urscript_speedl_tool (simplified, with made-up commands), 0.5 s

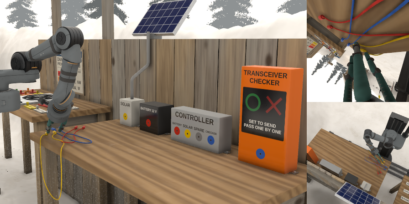R -472 407 1713, -35 62 70, 28 78 -55, 48. Base. Camera 452, 0 16 99, 100 0 0

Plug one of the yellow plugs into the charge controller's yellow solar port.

speedl(in_tool([0.011, -0.001, 0.021, 0.00, -0.02, -0.01]), a=5)
rq_move(189)
set_base([0.000, 0.000, 0.000])
